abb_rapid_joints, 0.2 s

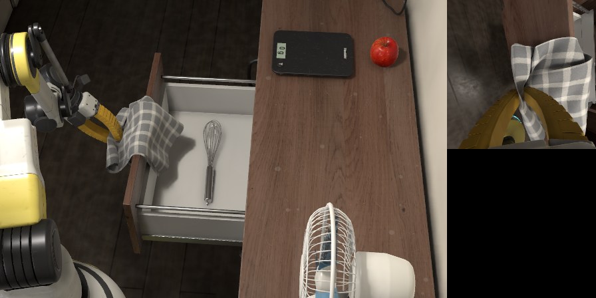R joints -13 63 155 -34 97 11, 599 -18 703, 1 -57 -82, 0 -82 57, 5. Torso joints 64. Camera -585 -442 2185, 62 7 -78, 9 -100 -2
MoveAbsJ [-13.0,63.5,154.8,-34.2,97.0,10.7], vmax, fine, tool0;
g_MoveTo 4.9;
Set_torso [64.0];

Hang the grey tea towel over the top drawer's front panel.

MoveAbsJ [-12.8,63.9,155.2,-34.3,96.9,10.6], vmax, fine, tool0;
g_MoveTo 2.1;
